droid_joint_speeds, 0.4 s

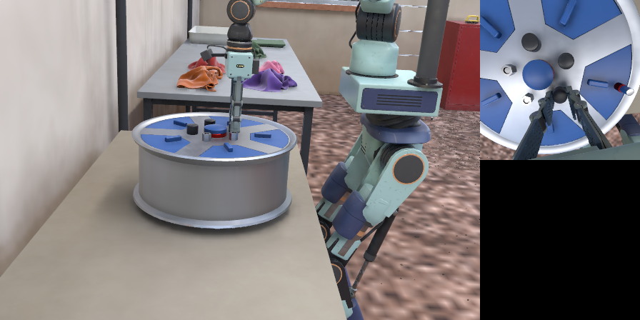R joints -65 39 -45 115 41 43 -11, 416 212 206, 1 0 -100, 10 -99 0, 28. Torso joints 385. Base. Camera 411 1549 567, -1 -94 -33, -100 -1 5

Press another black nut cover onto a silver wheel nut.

[-0.10, -0.08, -0.13, 0.02, -0.05, 0.08, 0.03, 1.00, 0.001, 0.000, 0.000, 0.000]
